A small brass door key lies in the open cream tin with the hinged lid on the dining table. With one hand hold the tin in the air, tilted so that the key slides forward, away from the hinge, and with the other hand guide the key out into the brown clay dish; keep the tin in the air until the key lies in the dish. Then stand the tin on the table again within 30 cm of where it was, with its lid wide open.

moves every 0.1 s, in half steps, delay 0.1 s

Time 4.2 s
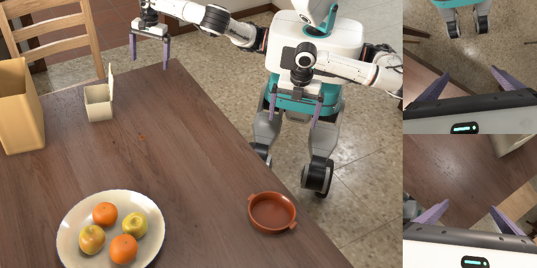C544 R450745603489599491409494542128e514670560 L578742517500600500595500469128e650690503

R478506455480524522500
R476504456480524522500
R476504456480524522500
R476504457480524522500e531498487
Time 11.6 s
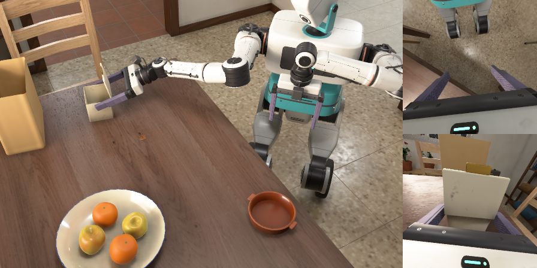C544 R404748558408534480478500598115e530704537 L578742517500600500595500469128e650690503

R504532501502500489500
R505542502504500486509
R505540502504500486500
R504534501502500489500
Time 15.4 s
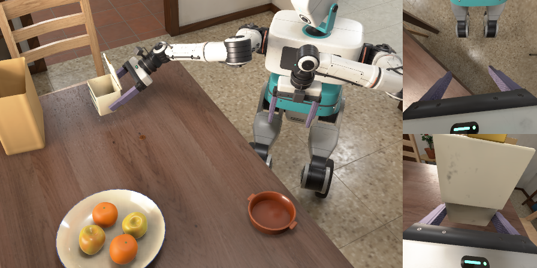C544 R418744549425549456450500586110e531686543 L573738512493599509599508490113e650691502

R554496460502462495500 L479484482511474507500
R554496460503462497500 L478484480511474507496
R554496460501462497500 L478484480510474509500
R556494459501462497500 L478482480510474509495
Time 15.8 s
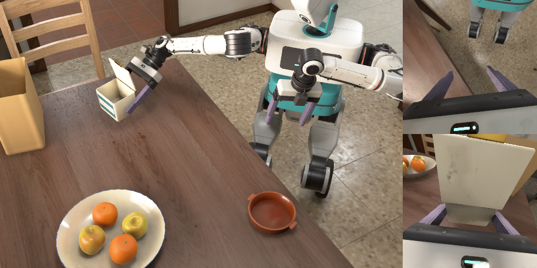C544 R430743540441552438427500569110e530681545 L568735508485598515599513511104e650692502

R556496461504462499500 L480482479512474509500
R556496461504462499500 L481484481512474509495
R556496459501462497500 L480482479509474507500
R554496462501462497500 L478482480509474507495
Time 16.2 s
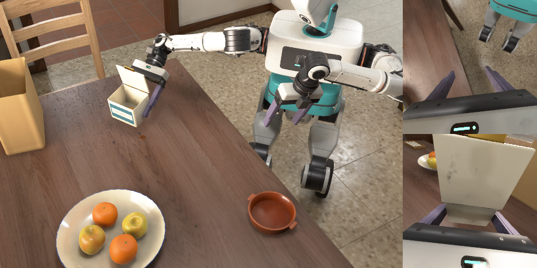C544 R443742531462554425411499545110e529679546 L563731504476595519593518532094e650692502

R554496462504462499500 L476482481512474509500
R557496463504464499500 L478482480512474509496
R556496461504464499500 L480482479511476507500
R556498461502462499500 L477482478509476507495
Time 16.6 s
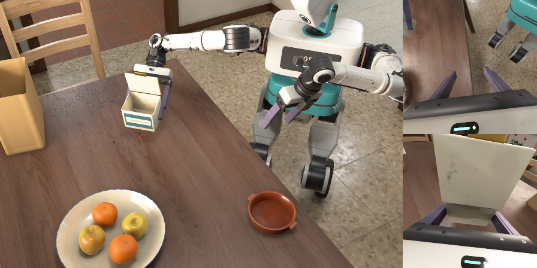C544 R455742522485557419402500518110e529679546 L559727500466592521584519551085e649692502

R557498463502462499500 L477484478510474509500
R557498463503462501500 L480484479512474509495
R557498463504462501500e503488508 L479482478512474509500
R557498463504464499500e500478513 L477482478510474509495
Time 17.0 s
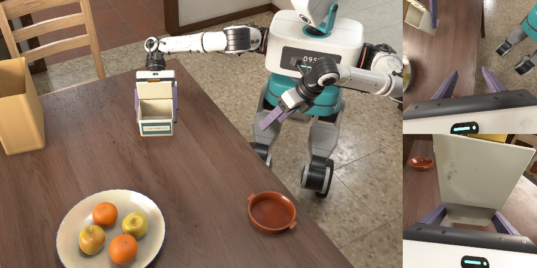C544 R467741514509559420401500488110e530679547 L554723495457588521571518568075e649692502

R556496465503464501500e499476515 L480482479509474507500
R558498465503462501500e500484511 L481482477511474507495
R556498465503462501500e503498501 L479482478512474509500
R556498465503464501500e502500499 L477482478510474509496
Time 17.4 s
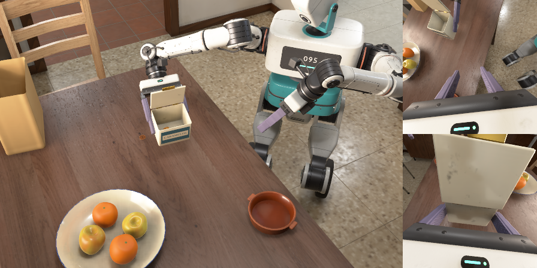C544 R480741506531561427408500461110e530676548 L549719490448583519555516582065e649692502

R558498465503464501500e504502499 L479482476510474509500
R558496465501464502500 L479482476512474509495
R556498465501464502500 L479482478511474507500
R556498465503462501500 L479482478511474507495
